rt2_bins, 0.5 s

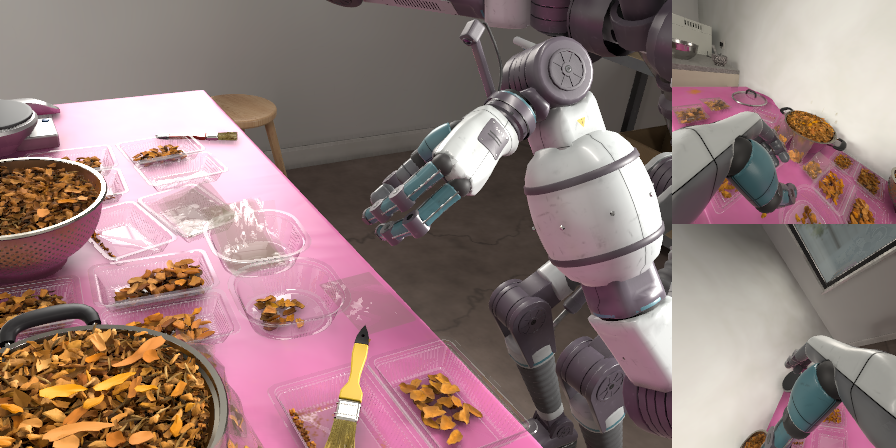R 652 -298 1194, 91 20 -36, 22 -98 0, 119, tips 21 -14 152, 30 130 154, 6 130 155. L 694 184 954, 63 -38 -68, -53 -85 -2, 37, tips 22 -29 153, 30 -85 154, 6 -87 154. Camera 1079 800 1330, -41 -77 -49, -90 44 5

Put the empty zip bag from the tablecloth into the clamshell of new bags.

0 128 128 128 128 128 128 0 128 128 128 128 128 128 128 128 128 125 108 135 135 130 120 173 128 127 128 128 128 128 128 128 128
